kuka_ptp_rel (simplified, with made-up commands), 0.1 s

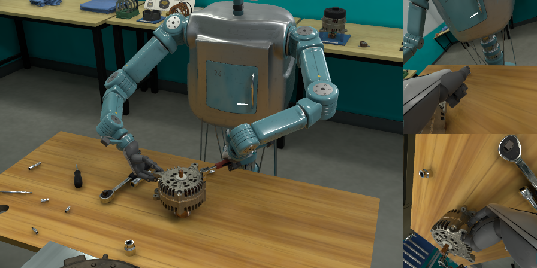R joints 52 34 -51 74 -79 61 -69, 562 -92 130, 13 99 1, 0 1 -100, 7, tips 19 38 123, 22 67 126, 4 53 121. L joints 81 27 -88 71 111 -84 -85, 459 135 100, -8 14 -99, 61 79 7, 0, tips 54 -100 78, 24 -43 57, 5 -40 53. Torso joints 288. Base. Camera 1671 512 958, -81 -33 -48, -37 93 -1

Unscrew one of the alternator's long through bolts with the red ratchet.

R: GRIP(0.4)
L: PTP_REL {A1 0.16, A2 1.43, A3 -1.45, A4 6.38, A5 -3.44, A6 8.80, A7 14.26}
